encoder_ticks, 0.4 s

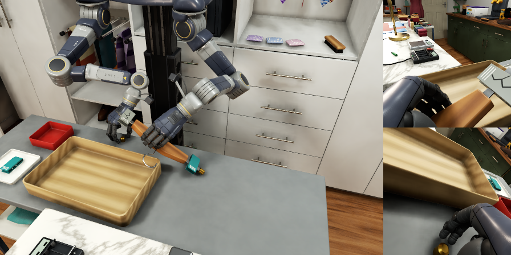R joints -2 63 -104 96 28 -107 134, 391 25 17, 12 2 -99, 86 -51 9, 36, tips 15 20 124, 24 71 126, 6 71 125, -10 40 62, -22 40 55. L joints 80 44 -75 103 79 -62 8, 484 200 143, 2 -63 -77, -98 15 -14, 40, tips 16 -19 124, 21 -73 125, 4 -74 125, -12 -73 121, -27 -70 109. Torso joints 625. Base. Camera 1142 561 743, -75 -24 -61, -31 95 0
2026,2764,860,3145,2364,827,3573,36,15,20,124,24,71,126,6,71,125,-10,40,62,-22,40,55,2957,2546,1193,3220,2952,1343,2140,40,16,-19,124,21,-73,125,4,-74,125,-12,-73,121,-27,-70,109,625,0,0,2048

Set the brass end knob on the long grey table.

2039,2791,885,3185,2393,798,3579,37,15,20,124,24,71,126,6,70,125,-10,40,65,-21,39,59,2956,2547,1194,3221,2952,1343,2141,25,17,-58,110,20,-53,120,5,-60,120,-12,-68,120,-27,-69,109,624,0,0,2048
